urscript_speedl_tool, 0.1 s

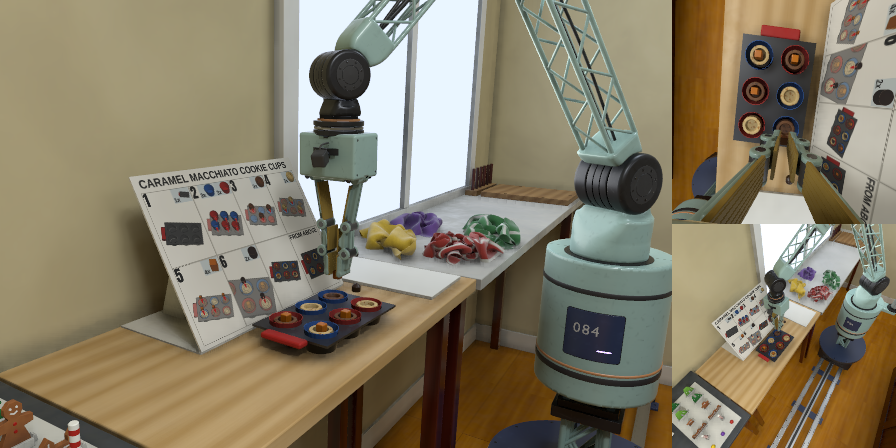R 9 302 1037, 1 100 1, -83 1 55, 13. Base. Camera 397, 0 21 98, 100 -2 0

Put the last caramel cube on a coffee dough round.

speedl(in_tool([0.008, 0.000, 0.006, 0.00, 0.00, 0.00]), a=5)
rq_move(243)
set_base([0.000, 0.000, 0.00])
